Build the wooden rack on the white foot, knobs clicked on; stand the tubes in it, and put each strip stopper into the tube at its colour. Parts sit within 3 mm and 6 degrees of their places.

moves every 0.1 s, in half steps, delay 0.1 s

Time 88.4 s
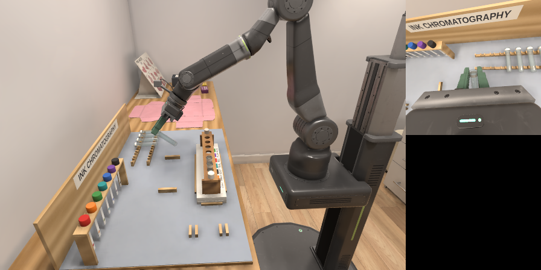C528 R454598442432572484487511599018e565496442

R555468471502504536500
R557468469502504536500
R559468467502504536500
R561468467502506536500
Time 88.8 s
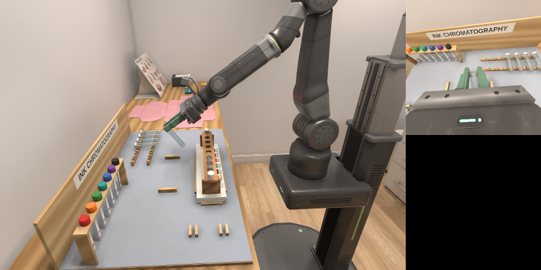C528 R467591436415551487488505599018e580493441

R565466466502508536500
R567468466502508534500
R570470464502506534500
R572472461500504534500
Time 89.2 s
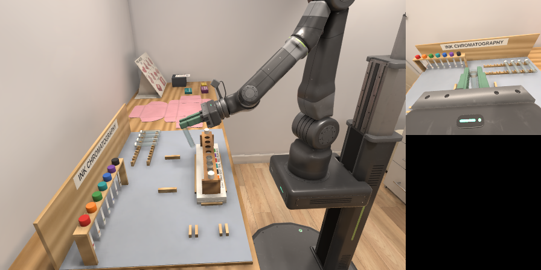C528 R482584428404526493493501600018e591492442

R574474461500504534500
R568486464500504532500
R559502469499502526500
R536518480500500516500
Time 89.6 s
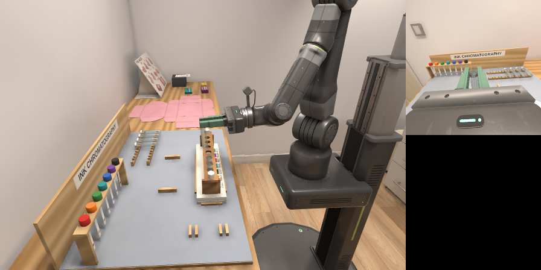C528 R497581420400504496496500600018e588492436

R515528490499500508500
R504520498
hold
R500500502
